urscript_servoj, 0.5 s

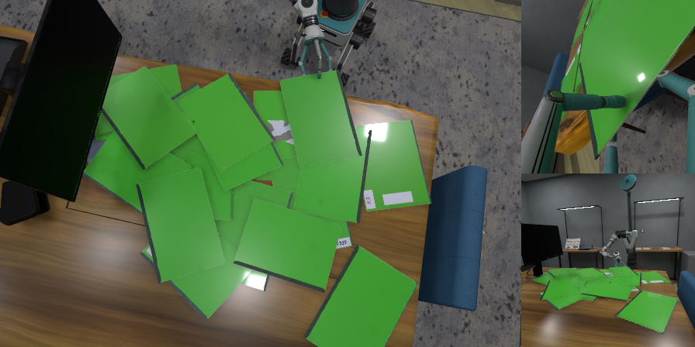R joints 45 31 -79 102 -27 -33 -102, 659 120 34, 76 59 -28, -23 -17 -96, 58, tips 0 20 185, 34 27 200, -34 27 199. Torso joints 263. Base. Camera 1431 237 1418, -22 -11 -97, -45 89 1
servoj([0.7816, 0.5333, -1.3796, 1.7781, -0.4783, -0.5698, -1.7861])
rq_move(170)
set_thumb([0.000, 0.020, 0.185])
set_index([0.034, 0.027, 0.200])
set_middle([-0.034, 0.027, 0.199])
set_torso([0.263])
set_base([0.000, 0.000, 0.0000])

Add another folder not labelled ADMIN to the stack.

servoj([1.0406, 0.4642, -1.4579, 1.6265, -0.4865, -0.5172, -1.9792])
rq_move(164)
set_thumb([0.000, 0.038, 0.172])
set_index([0.033, 0.018, 0.200])
set_middle([-0.034, 0.019, 0.199])
set_base([0.000, 0.000, 0.0001])
